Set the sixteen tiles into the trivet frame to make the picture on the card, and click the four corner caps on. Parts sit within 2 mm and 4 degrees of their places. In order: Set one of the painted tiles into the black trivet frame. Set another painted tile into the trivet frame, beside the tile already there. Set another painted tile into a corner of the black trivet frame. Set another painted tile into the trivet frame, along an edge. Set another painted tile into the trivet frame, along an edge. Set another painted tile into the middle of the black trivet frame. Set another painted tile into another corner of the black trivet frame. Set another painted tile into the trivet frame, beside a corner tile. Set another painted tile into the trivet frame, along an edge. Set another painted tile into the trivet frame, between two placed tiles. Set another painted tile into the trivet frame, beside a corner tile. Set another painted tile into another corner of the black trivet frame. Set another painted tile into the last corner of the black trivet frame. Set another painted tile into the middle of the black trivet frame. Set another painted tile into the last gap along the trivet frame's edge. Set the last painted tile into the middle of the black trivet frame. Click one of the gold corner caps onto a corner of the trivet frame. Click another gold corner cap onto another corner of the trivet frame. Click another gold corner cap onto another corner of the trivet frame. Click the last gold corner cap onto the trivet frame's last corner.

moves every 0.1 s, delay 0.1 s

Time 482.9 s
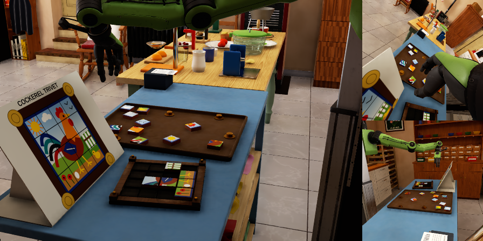C521 R447581552503600498531501595055t515512624i524582626m506582625r490540566e511533537

B501500430
B502500429
B501500434
B501500443
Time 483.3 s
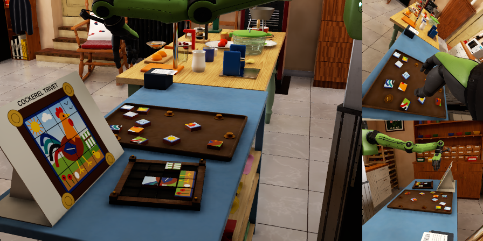C521 R455581591502600497549502587055t515512624i524582626m506582625r490540566e515532562

B501500455
B501500470
R500499497 B500500486
R499499496
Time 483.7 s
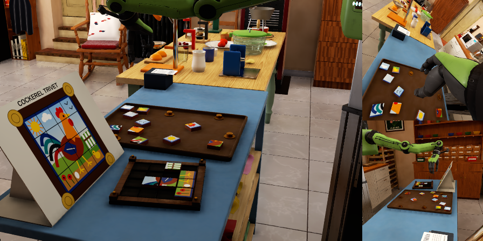C521 R464581612502600497559502580055t515512624i524582626m506582625r490540566e521532578

hold
R500500499
hold
hold
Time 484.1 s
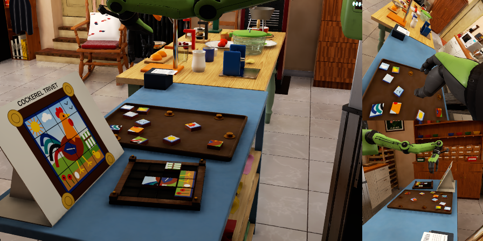C521 R464581611502600497559502580055t515512624i524582626m506582625r490540566e521532578

hold
hold
R500501499
R500504500e500504500
R500509500e500510500
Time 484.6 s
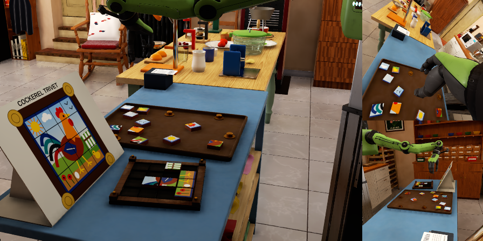C521 R464581611502600497559502580055t515512624i524582626m506582625r490540566e521532578

R500515500e500516500
R500520500e500520500
R500524500e500522499
R500526500e500522499
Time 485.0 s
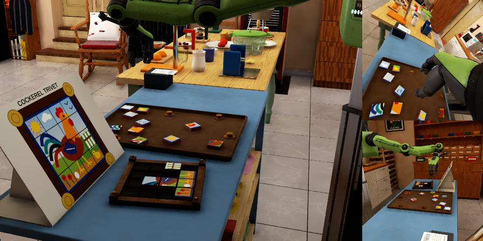C521 R464588611502600497559502580055t515512625i524582626m506582625r490540566e521538578

R500524500e500521499
R500521500e500521500
R500520499e500521500
R500521499e500521500
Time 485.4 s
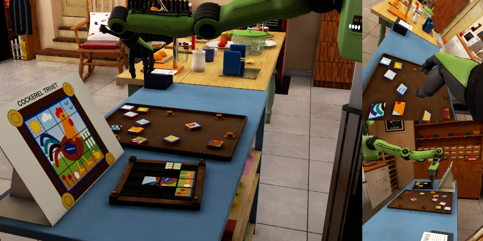C521 R464598611502600497559502580055t515512625i524582626m506582625r490540566e521548578

R500520500e500520500
R500519500e500520500
R500520500e500520500
R500520500e500520500
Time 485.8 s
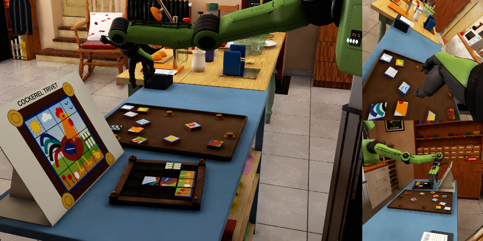C521 R464607611502600497559502580055t515512624i524582626m506582625r490540566e521556578

R500520500e500520500
R500519500e500520500
R500519500e500520500
R500519500e500520500
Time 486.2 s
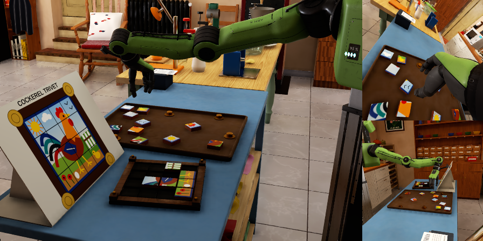C521 R464615611502600497559502580055t515512625i524582626m506582625r490540566e521565578

R500519500e500520500
R500520500e500520500
R500520500e500520500
R500520499e500520500
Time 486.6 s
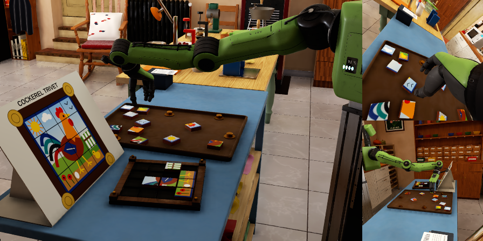C521 R464624611502600497559502580055t515512624i524582626m506582625r490540566e521574578

R500519499e500520500
R500516500e500520501
R500512500e500518502
R500507500e500511501
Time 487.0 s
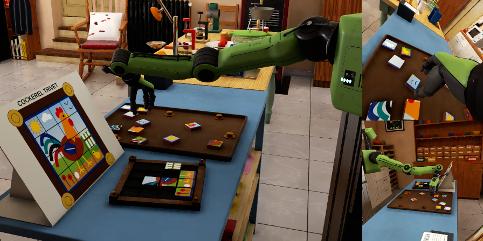C521 R464632611502600497559502580055t515512624i524582626m506582625r490540566e521582578

hold
hold
R501508502501501501500
R502517504503501501500
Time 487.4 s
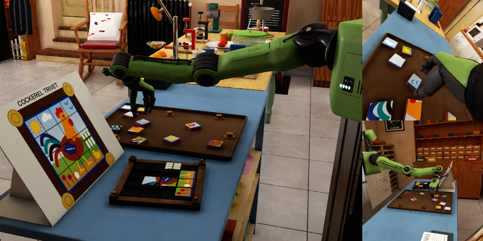C521 R464633611502600497559502580055t515512624i524582626m506582625r490540566e521585578

R502521503
R501520501
R500515500
R500511500
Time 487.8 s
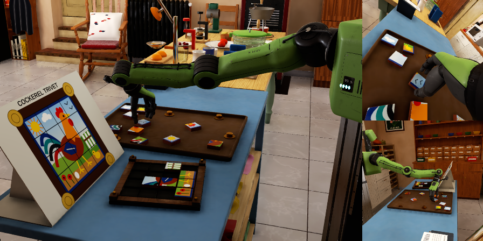C521 R464641612501600499560500580055t515512625i524582626m506582625r490540566e521587577

R500506500501500501500e500503500
hold
hold
hold
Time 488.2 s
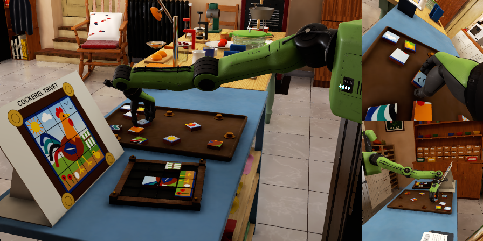C521 R464644612500600500560500580055t515512624i524582626m506582625r490540566e521588577

Rt500504500i500496500m500496500
Rt500505500i500495500m500495500
Rm500495500
Rt500504500i500494500m500495500
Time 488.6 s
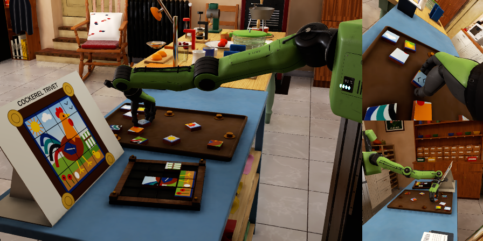C521 R464644612500600500560500580049t515514625i524579626m506579625r490540566e522588577

Rt500504500i500493499m500495500
Rt500504500i500496499m500495500
Rt500499500i500499500m500495500
Rt500501500i500499500m501500500
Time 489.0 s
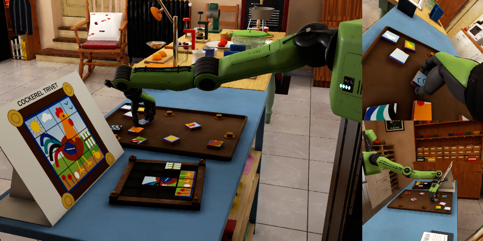C521 R464644612500600500560500580042t515517625i524574626m506573625r490540566e521588577

Rt500506499i499496499m500499499r500500499
Rt501511499i499494499m500497499r500500497
Rt501514498i499493499m500495498
Rr500500497
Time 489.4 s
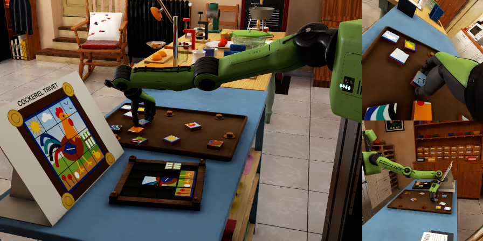C521 R464644612500600500560500580042t515516625i524574625m506573625r490540566e521588577

Ri499492499m500494499r500500497
hold
R500496500r500500497
R500478500498500499500
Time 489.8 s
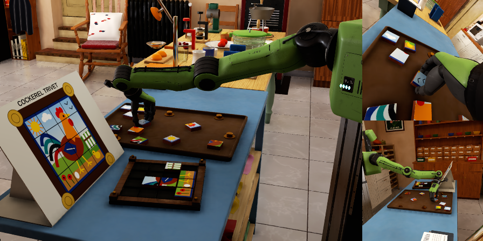C521 R464644612500600500560500580040t515518625i524573626m507572625r490540561e521588577

R499463503497500499500r500501497
R493471513502495503500
R485490525508488507500
R477500534513480510500i500493499r500501498
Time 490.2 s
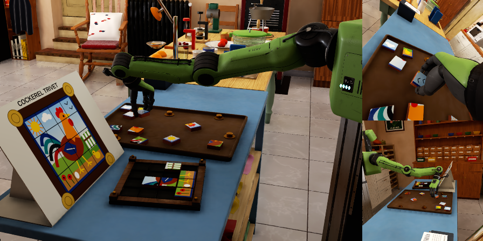C521 R463633615499600500558501581040t515518625i524573626m507572626r490541558e522585580

R471499538516475511500
R470497535517472511500
R471495529518471509500
R472496522518470507500
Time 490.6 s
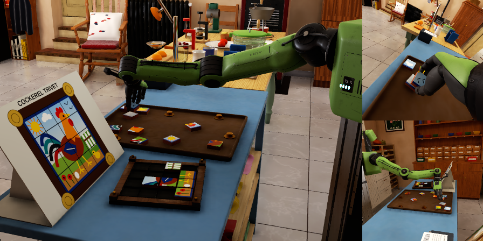C521 R452633630482597517528488595040t515518625i524573626m507572626r490542556e528590588

R474498518517470505500
R476499514516469503500
R479499510516469502500
R482499506515469501500
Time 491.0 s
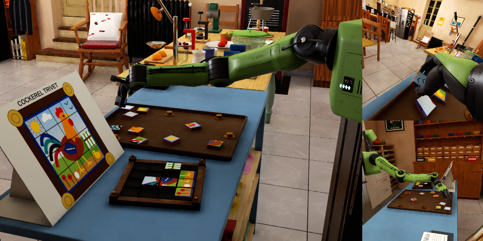C521 R440632639465589529487465593040t515518625i524573626m507572626r490542556e535592598

R485500504515468500500
R487500502514468498500
R491501500513469496500
R495500498512469496500
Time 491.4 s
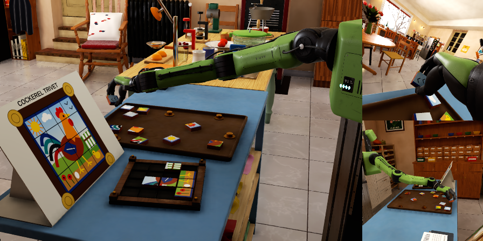C521 R433631641453583529449447568040t515518625i524573626m507572626r490542556e541589607

R499500497511470495500
R502500496509471493500t502513498m499494498r500501500
R506500496508472492500
R509500495508473491500
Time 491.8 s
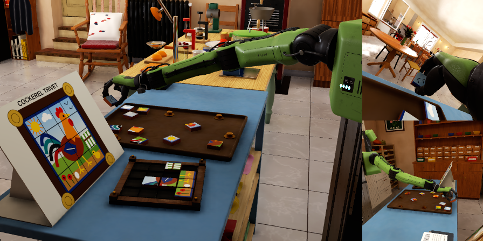C521 R432631640449583522425444535040t515518625i524573626m507572626r490542556e544581613

R513500495507474490500
R517500495506474489500
R521500495505475488500
R526501496504476487500
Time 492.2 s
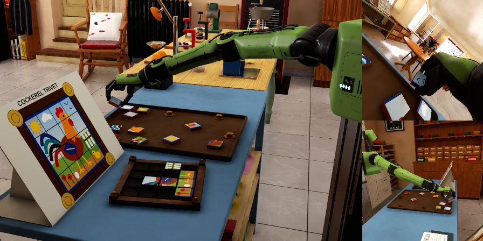C521 R437632637455589511411456491040t515517625i524573626m506572625r490543556e544573615

R530501497503476486500
R535501498502477485500
R540502499501479483500
R545501501500480482500
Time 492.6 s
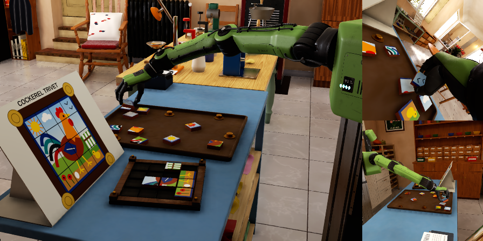C521 R450633636471596502413475458040t515517625i524573626m506572625r490543556e543568615

R548500502499481481500
R544498502499484483500
R536497502498488486500
R521497500499494492500
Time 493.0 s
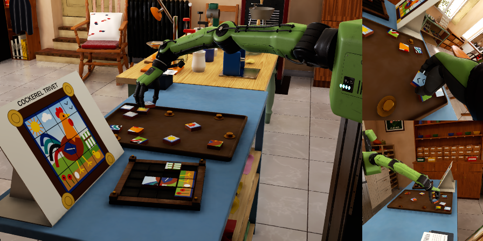C521 R469634636496600497424495436040t515517625i524573626m506572625r490543556e542566614

hold
R501500499
R500500500500500500500
hold
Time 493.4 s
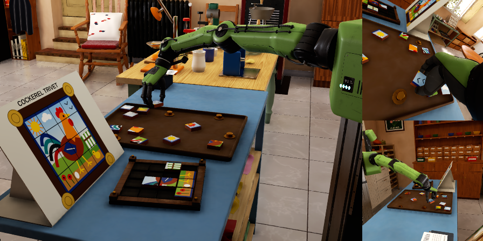C521 R475633637504600496427500431040t515517625i524573626m506572625r490543556e542565614

B498500505
B493500515
B488500528
R500499499 B484499539
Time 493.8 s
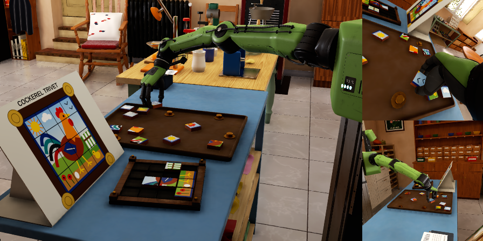C521 R473633633504600496429500429040t515517625i524573626m506572625r490543556e541565613

R500499498 B480499548
B476499556
B473498564
B470498571
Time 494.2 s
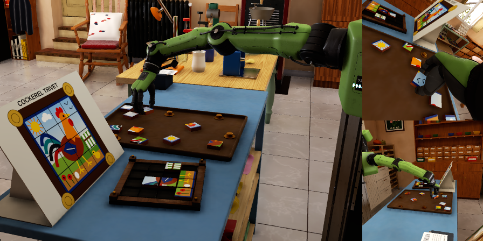C521 R466633613504600497440500420040t515517625i524573626m506572625r490543556e536565605

R500499498 B468498575
B466498578
B466497581
R500500500 B465497582
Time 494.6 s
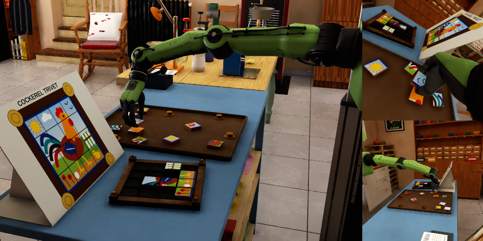C521 R461633582505600498460500408040t515517625i524573626m506572625r490543556e531565590

B466497579
B468498575
B470498570
Rt500513498 B472498565
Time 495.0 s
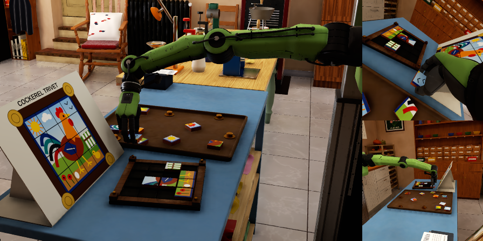C521 R462633553505600499480500402040t515517625i524573626m506572625r490543556e529565574

B475498558
R500499501 B479499549
B484499538
R500500501 B488499528
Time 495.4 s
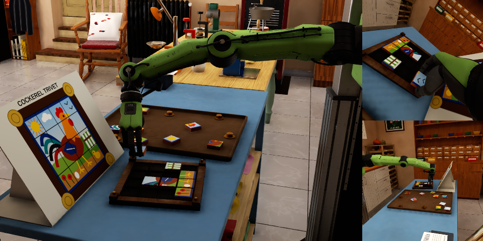C521 R469633528505600500499500400040t515517625i524573626m506572625r490543556e531565562

R500500501 B493499518
hold
R500500501
hold
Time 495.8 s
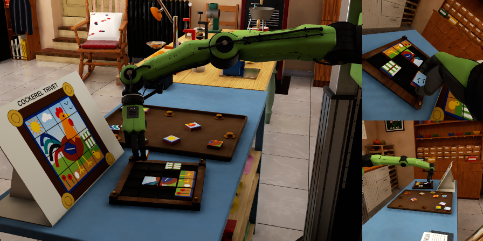C521 R471633523505600500503500400040t515517625i524573626m506572625r490543556e532565558

hold
R501500501 B500500500
R501504502500502499500
R501508504500505498500
R501512504499504499500
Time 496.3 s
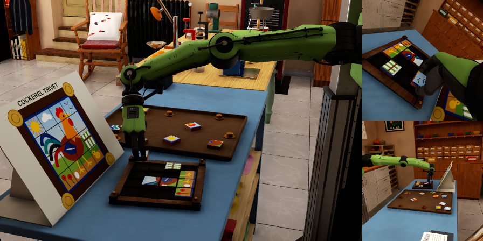C521 R471633524505600500503500400040t515517625i524573626m506572625r490543556e532566559

R500514503499503501500
R500513501500501502500
R501511500500501502500
R500508500500500502500
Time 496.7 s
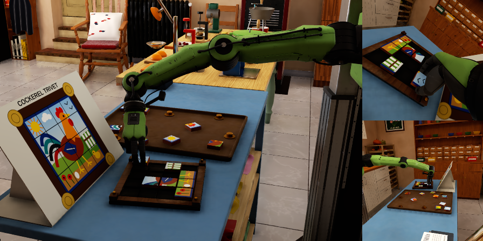C521 R471639525505600499497499400040t515517625i524573626m506572625r490543556e532567561

R500506500
R500503500500500501500
hold
hold
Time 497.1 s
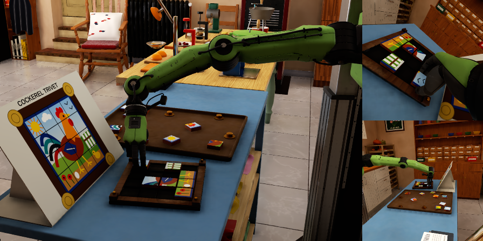C521 R471642525503600499497499400040t514518625i524573626m506572625r490543556e532568561

R500502500t501506499i499496499m500497499
Rt499500500i500500501m500499500
Rt500499500i500502500m500502500
Rt500497500i500503500m500503500
R500501501t500496500i500504499m500504500
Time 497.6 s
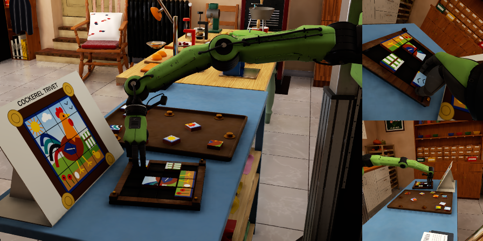C521 R471642525503600499497500400042t514516624i524574626m506573626r490543556e532568561

R500497500500500499500t500492500i500508500m500508500r500499502
R499483500500499497500t500492500i500506500m500507500r500498506
R501470498500496496500t500497500r500497507
R510474487500490497500t501501500r500498506
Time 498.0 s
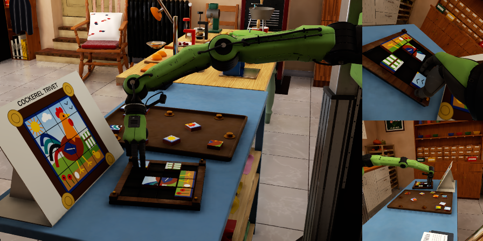C521 R471639525505600500497500400056t514510624i524581626m506580626r490542558e532567561

R520486473499484498500r500499504
R531494461499477498500t500502500r500500503
R540496454499472498500t500501500
R546497452499471498500
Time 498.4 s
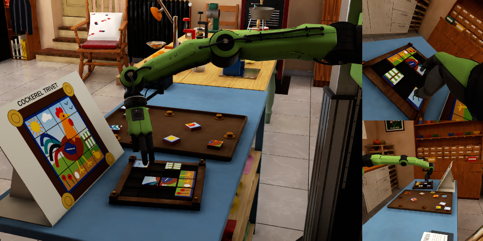C521 R478632515509600500519499402056t515511624i524582626m506582626r490540565e531563554

R549499454498472498500
R550501457497474499500
R550504460497477499500
R545505468498481500500
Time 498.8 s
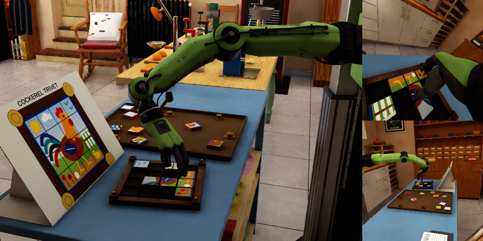C521 R498632495510599502557496418056t515511624i524582626m506582626r490540566e532555544

R536505478498486500500
R521503489499492500500
hold
hold
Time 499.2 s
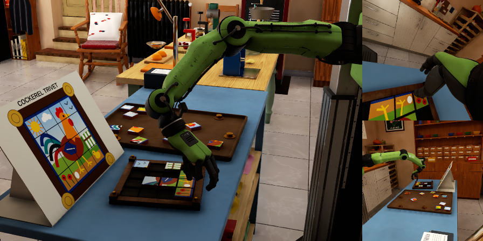C521 R513634485509600502574495433056t515511624i524582626m506582626r490540566e534551538

hold
R500499500
hold
hold
R500499500
